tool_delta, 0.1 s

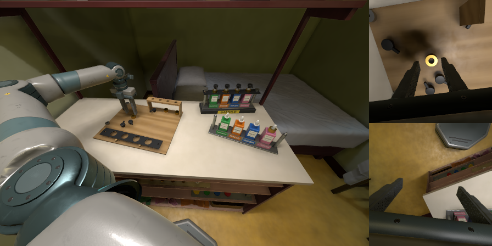R 450 295 78, 0 100 0, -83 0 56, 128. L -341 497 614, 0 100 0, 97 0 -23, 50. Base. Head 34 44. Camera 554, 0 70 72, 100 0 0

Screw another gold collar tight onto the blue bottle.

R500500500 L499503499 B500500500
